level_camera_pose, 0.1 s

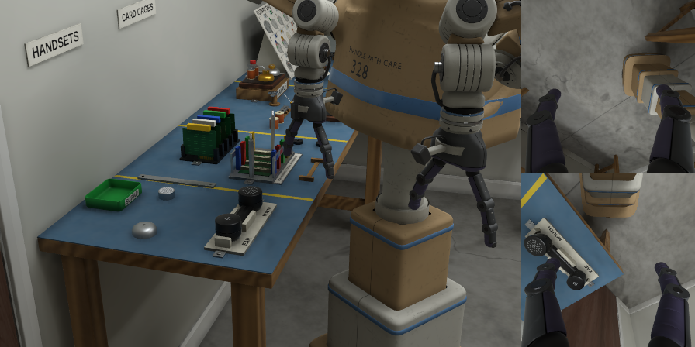R 90 559 1347, 0 100 0, 55 0 -83, 126, tips 0 -74 146, 0 73 147. L 281 488 937, 0 100 0, -57 0 82, 126, tips 0 75 146, 0 -74 147. Base. Camera 754, -1 40 92, 100 2 0
R522640587500600500555500417126t500500500i500500500 L570622484500600500443500582126t500500500i500500500 B500500500

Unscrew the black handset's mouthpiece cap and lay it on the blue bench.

R519642591500600500544500410108t500511500i500488500
